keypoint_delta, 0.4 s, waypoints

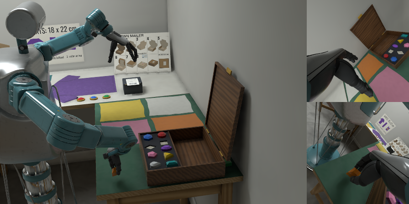R -190 839 1224, 0 100 0, -46 0 89, 25, tips 15 27 125, 21 67 126, 4 67 125. L -169 503 1626, 0 100 0, -100 0 0, 96, tips 15 12 123, 21 -106 124, 4 -106 125. Base. Camera 899, -2 41 91, 100 5 0

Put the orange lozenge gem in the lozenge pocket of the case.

R521452523486500511512500489t501511498i500492498m500497499 B500500500
